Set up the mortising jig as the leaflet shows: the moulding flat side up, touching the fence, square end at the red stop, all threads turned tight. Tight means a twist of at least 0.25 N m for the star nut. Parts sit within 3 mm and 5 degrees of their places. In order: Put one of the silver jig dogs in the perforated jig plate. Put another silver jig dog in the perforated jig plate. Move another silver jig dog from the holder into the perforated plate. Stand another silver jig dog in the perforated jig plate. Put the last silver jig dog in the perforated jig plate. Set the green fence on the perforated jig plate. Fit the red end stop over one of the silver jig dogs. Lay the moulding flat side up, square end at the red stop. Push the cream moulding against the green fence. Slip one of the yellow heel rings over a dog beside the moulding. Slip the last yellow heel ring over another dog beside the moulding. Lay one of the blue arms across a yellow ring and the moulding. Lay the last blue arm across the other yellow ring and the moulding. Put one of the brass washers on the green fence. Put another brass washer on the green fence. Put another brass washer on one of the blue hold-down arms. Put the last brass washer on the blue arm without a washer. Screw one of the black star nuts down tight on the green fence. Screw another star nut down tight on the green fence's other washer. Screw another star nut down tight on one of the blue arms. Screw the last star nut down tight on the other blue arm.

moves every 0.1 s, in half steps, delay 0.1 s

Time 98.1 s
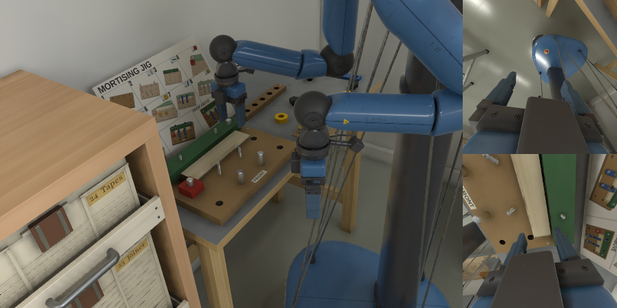C536 R483677532500600499422500563058e560637538 L529672434500600499516501599094e608609422

B478534485
B479534485
B481531486
B484526488
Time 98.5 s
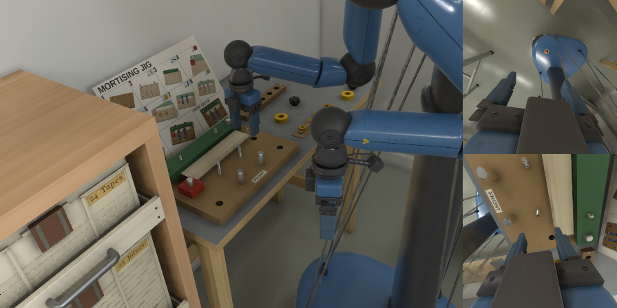C536 R493676518500600500425499566058e569637523 L534672418500600500521500598094e612609405

B489518491
B494510495
hold
hold
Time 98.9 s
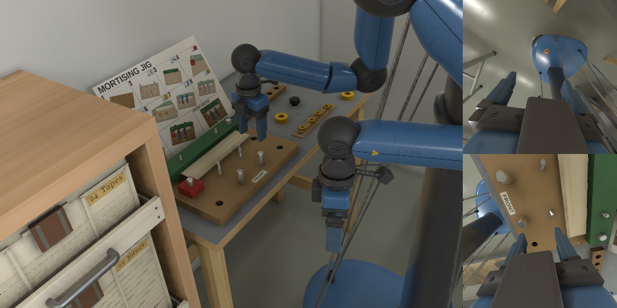C536 R497676512500600500427499568058e575637513 L536673411500600500523500597094e613609394

hold
hold
hold
hold
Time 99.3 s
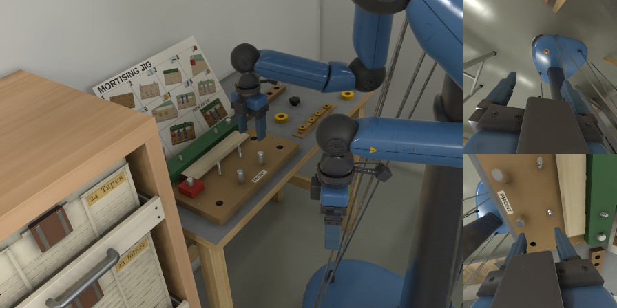C536 R497676513500600500427500568058e574637514 L535672413500600500523500597094e613609394

hold
hold
hold
R503506508500504500500
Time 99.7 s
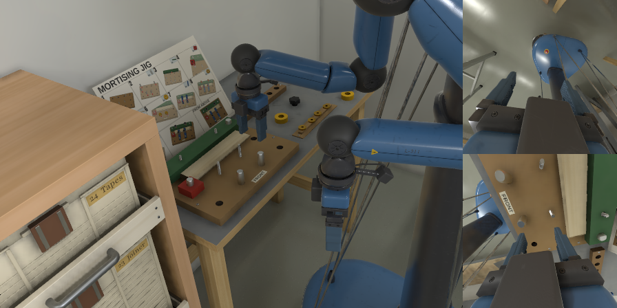C536 R497676512500600500427500568058e575637514 L536672412500600500523500597094e613609394

R507512517500510500500
R516516537500522500500
R529520563500536500500
R541524588500544500500
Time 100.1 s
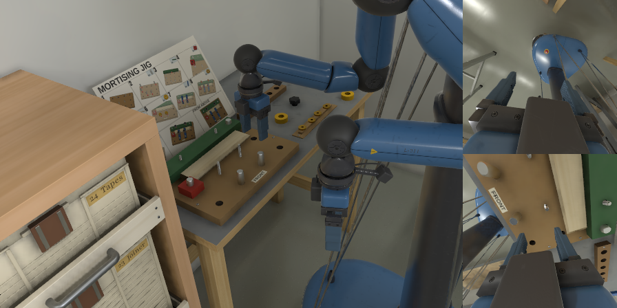C536 R499679519500600500436500577058e577637514 L535672412500600500523500597094e613609394

R545526605500548500500
R548526612502552499500
R549526614502552499500
R550526611502550499500
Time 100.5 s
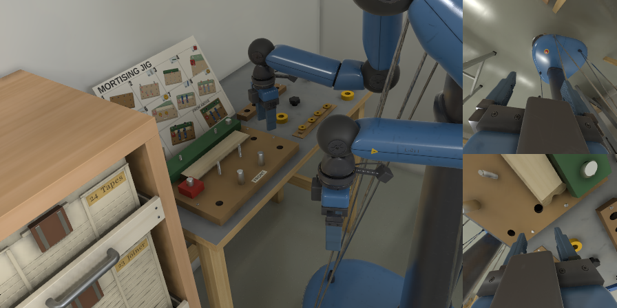C536 R509685542500600499468501595058e582636511 L536672412500600500523500597094e613609394

R548526608502550499500
R542524597503546501500
R534522578503540501500
R521518551502528499500
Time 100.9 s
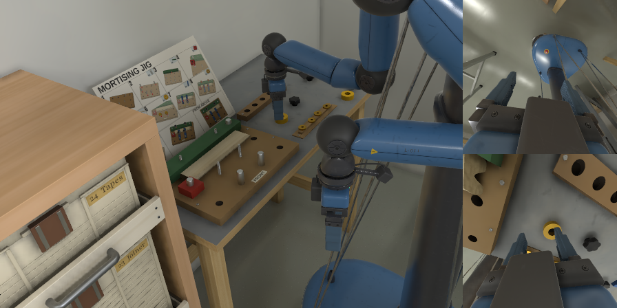C536 R519690563500600499503501600058e579636510 L536672412500600500523500597094e613609394

R510514525502516499500
R504506509
hold
hold
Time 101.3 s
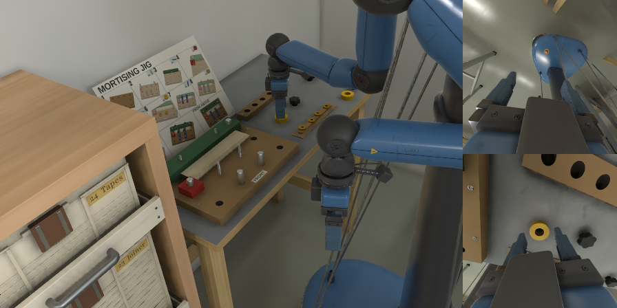C536 R522693569500600500514500599058e577637511 L536672412500600500523500597094e613609394

hold
R497510499
R497518499
R497522499
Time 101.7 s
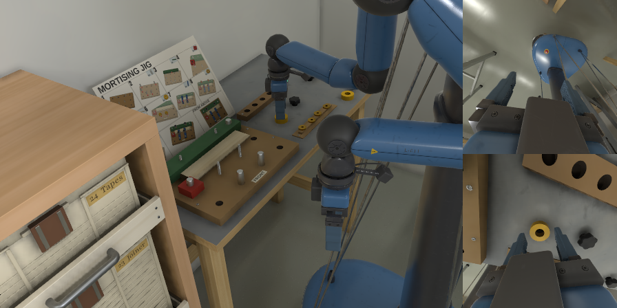C536 R521694568500600500514500599058e577637511 L536672412500600500523500597094e613609394

R500522500
R500520500
R500516500
R500508500
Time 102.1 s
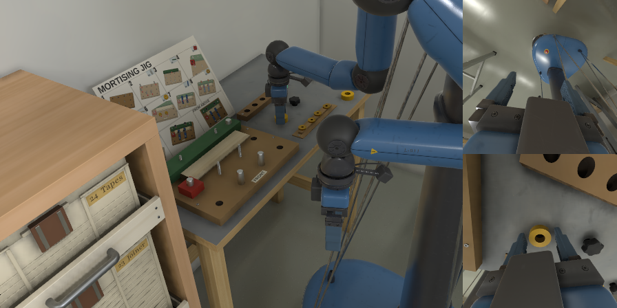C536 R521699568500600500514500599058e577637511 L536672412500600500523500597094e613609394

hold
R500500500
R500500500500500500475
R500502500
hold
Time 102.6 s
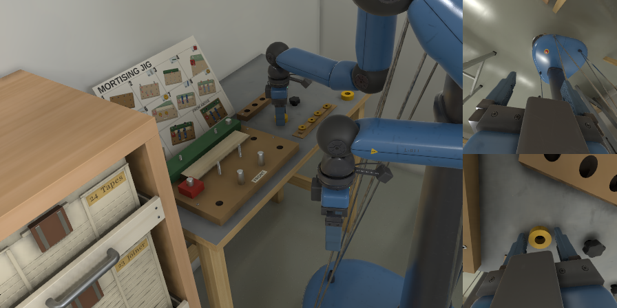C536 R521700568500600500514500599057e577637511 L536672412500600500523500597094e613609394

hold
hold
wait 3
R500490500
R499480498
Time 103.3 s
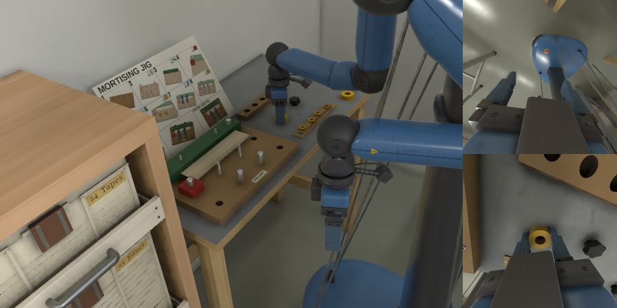C536 R521700568500600500514500599043e577637511 L536672412500600500523500597094e613609394

R497474492
R493470483
R484466460
R474462433
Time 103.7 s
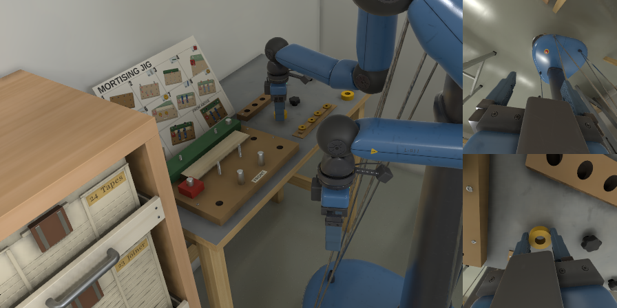C536 R520695567500600500514500599043e578637511 L536672412500600500523500597094e613609394

R463460407
R453460389
R452464380
R452466380
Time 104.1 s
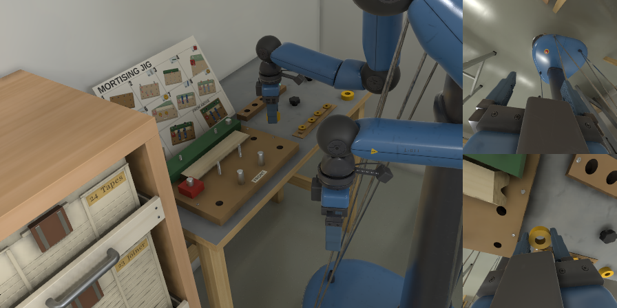C536 R513686548500600501514499599043e582636510 L536672412500600500523500597094e613609394

R452468380
R449472380
R449480380
R449488380
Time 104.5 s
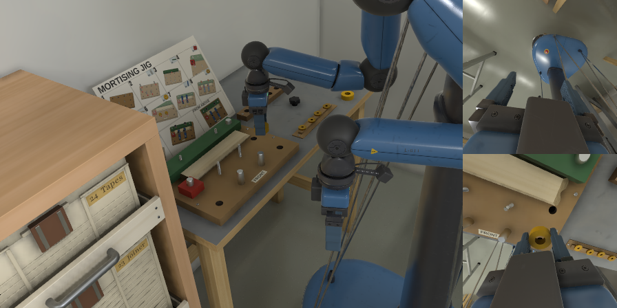C536 R502679522500600501514499599043e580636513 L536672412500600500523500597094e613609394

R451496379
R451504383
R457510399
R466512419
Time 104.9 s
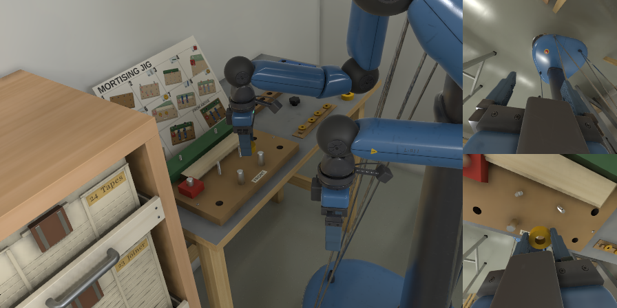C536 R491678496500600501514499599043e568636512 L536672412500600500523500597094e613609394

R478512447
R489512474
R496506491
hold
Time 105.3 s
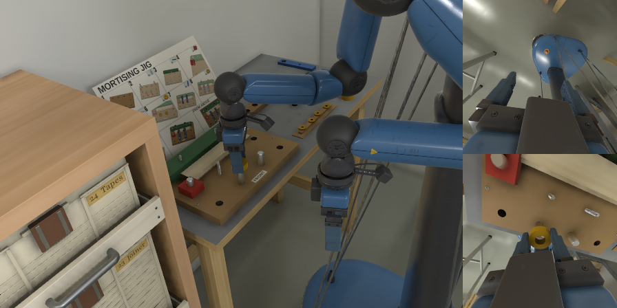C536 R486681483500600500514500599043e561635509 L535672412500600500523500597094e613609394

hold
hold
R500502500
R500506500
R500508500
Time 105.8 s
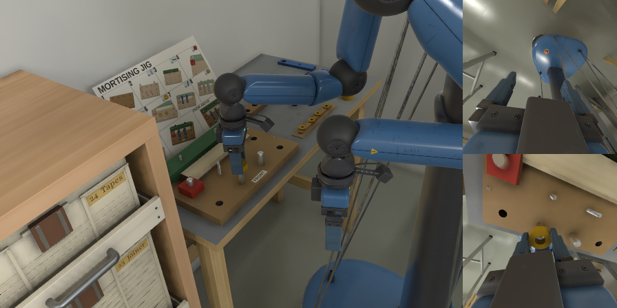C536 R486681483500600500514500599043e561635509 L536672412500600500523500597094e613609394

R501510502
R501510502
R500510500
R499510498
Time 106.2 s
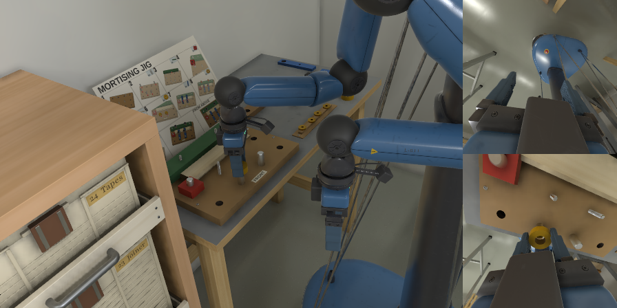C536 R486683483500600500514500599043e561636509 L536672412500600500523500597094e613609394

R500510500
R500508500
R500508500
R500510500
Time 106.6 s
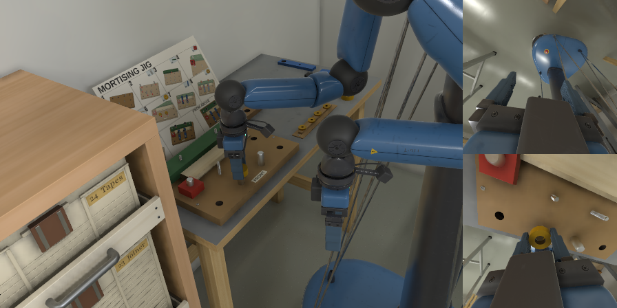C536 R486686483500600500514500599043e561636509 L536672412500600500523500597094e613609394

R500510500
R500510500
R500510500
R500510500
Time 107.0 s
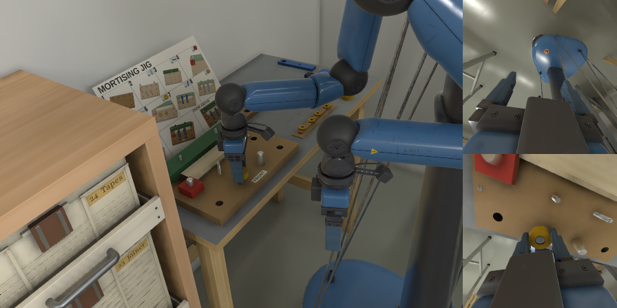C536 R486688483500600500514500599043e562636509 L536672412500600500523500597094e613609394

R500508500
R500508500
R500510500
R500510500
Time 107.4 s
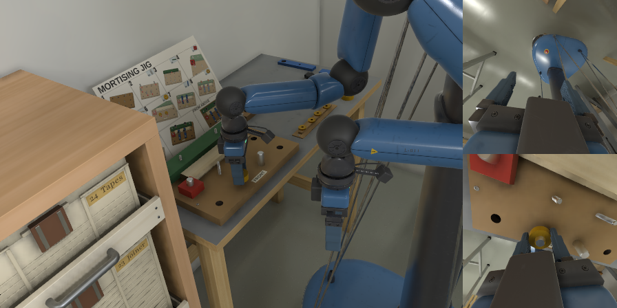C536 R486690483500600500514500599043e562636509 L536672412500600500523500597094e613609394

R500510500
R500510500
R500508500
R500508500500500500511
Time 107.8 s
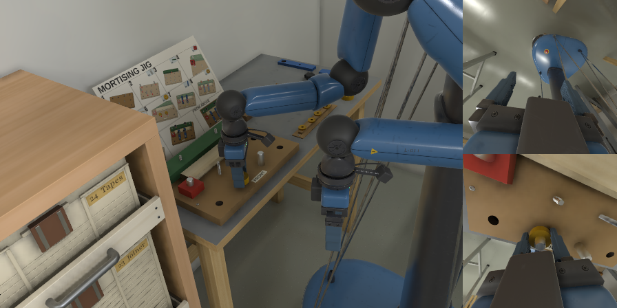C536 R486692483500600500514500599043e562636509 L536672412500600500523500597094e613609394

R500506500
R500504500
hold
hold
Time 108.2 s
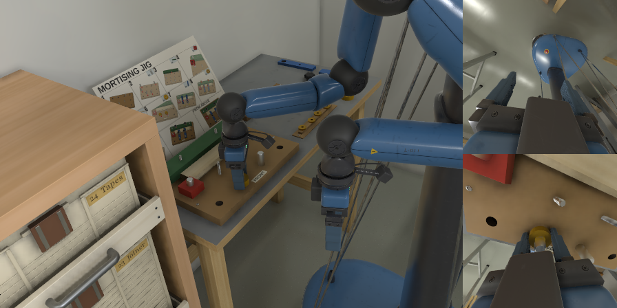C536 R486694483500600500514500599051e562636509 L536672412500600500523500597094e613609394

hold
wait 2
R500480500
R500460500
R500450500
